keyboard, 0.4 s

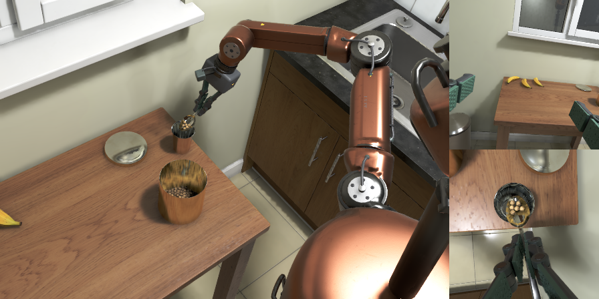R 72 1136 1080, -27 96 -1, -76 -21 61, 5. L -146 969 18, -56 7 83, 83 12 55, 138. Camera 2034, 10 77 63, 99 -13 0

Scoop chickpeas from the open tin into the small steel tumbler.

R> a9 r8 s9 i13 q4 l6 x5
